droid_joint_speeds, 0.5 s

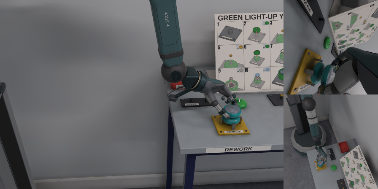R joints 4 99 70 -49 -64, 672 -71 62, 51 -58 -63, 75 66 0, 35, tips 15 12 124, 15 80 125, 6 44 74. Torso joints 938. Camera 263 -808 627, 14 83 -53, 98 -17 -2

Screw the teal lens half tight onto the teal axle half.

[0.05, -0.20, -0.06, 0.78, 0.89, 0.80, 0.001, 0.026, -0.002, 0.003, -0.025, -0.003, 0.000, 0.000, -0.010, 0.000]
